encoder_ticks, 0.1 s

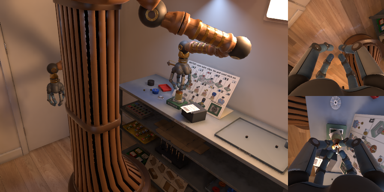R joints 45 74 -114 122 63 -79 119, 496 -125 942, 0 -1 -100, 80 -59 0, 36, tips 0 -27 179, 27 0 179, 0 29 179, -26 0 179. L joints 44 44 127 102 -35 -76 20, -115 559 702, 0 0 -100, 99 17 0, 30, tips 0 25 179, 24 0 179, 0 -25 179, -25 0 179. Torso joints 483. Base. Camera -653 -1023 1589, 60 66 -45, 76 -65 5
2565,2894,747,3438,2768,1148,3404,36,0,-27,179,27,0,179,0,29,179,-26,0,179,2552,2544,3488,3211,1652,1187,2273,30,0,25,179,24,0,179,0,-25,179,-25,0,179,483,0,0,2048

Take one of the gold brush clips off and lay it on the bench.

2556,2918,734,3439,2780,1175,3313,31,0,-28,179,27,0,179,-1,24,178,-27,0,179,2552,2544,3488,3211,1652,1187,2273,30,0,25,179,25,0,179,0,-24,179,-24,0,179,483,0,0,2048
